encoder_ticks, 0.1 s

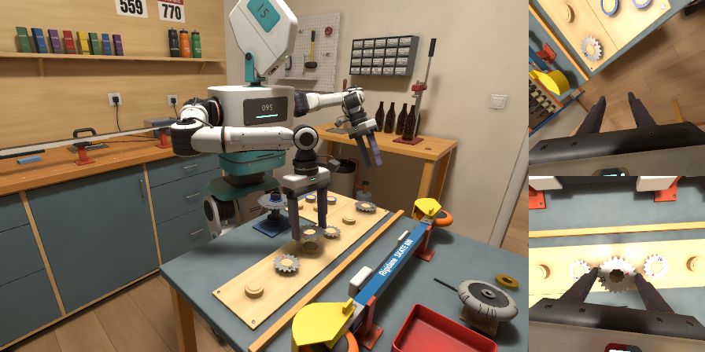R joints 86 30 -86 86 -99 86 -124, 547 -136 63, 13 2 -99, -1 -100 -2, 87. L joints 116 80 -109 138 -108 82 -47, 410 332 132, 43 11 -90, -88 28 -39, 52. Torso joints 364. Base. Camera 1025 -619 481, -77 53 -36, 57 82 0
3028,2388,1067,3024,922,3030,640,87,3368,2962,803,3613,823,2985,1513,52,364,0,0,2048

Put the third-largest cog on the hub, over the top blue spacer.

3033,2482,1083,3224,833,2984,892,78,3368,2962,803,3613,823,2985,1513,52,364,0,0,2048
